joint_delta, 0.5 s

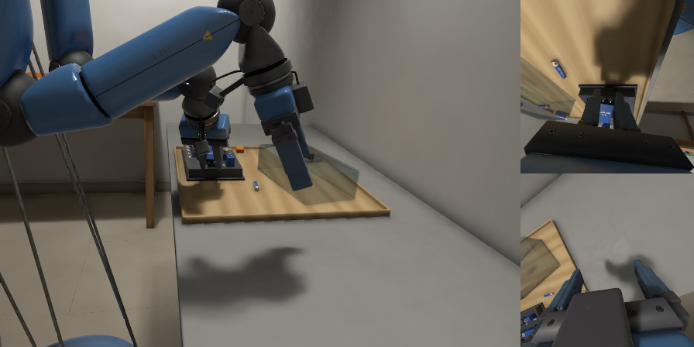R joints 1 -5 125 0 -96 18, 472 -221 938, 42 -1 -91, -29 -95 -12, 94. L joints -41 -3 103 -31 -107 105, 380 102 841, 21 47 -86, -94 33 -5, 25. Torso joints 713. Base. Camera 272 -781 1121, 23 92 -32, 97 -22 7

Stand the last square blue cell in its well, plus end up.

L443431520313560149475 B500500500
